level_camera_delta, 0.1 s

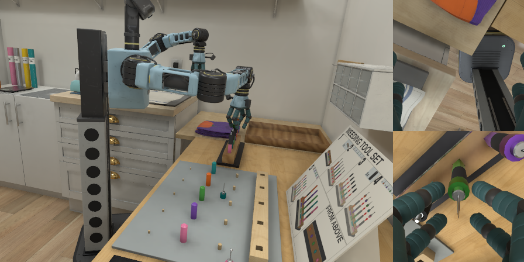R 203 323 1173, -1 100 0, 80 1 60, 24, tips 18 -20 131, 19 20 131, -19 20 131, -19 -20 131. L 15 168 1510, 0 100 0, 21 0 -98, 112, tips 19 66 131, 19 -66 131, -19 -66 131, -19 66 131. Base. Camera 466, 2 29 96, 100 -6 0

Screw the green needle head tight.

R505500505500459500491t500504500i500495500m500495500r500504500 L500500500500500500500 B500500500
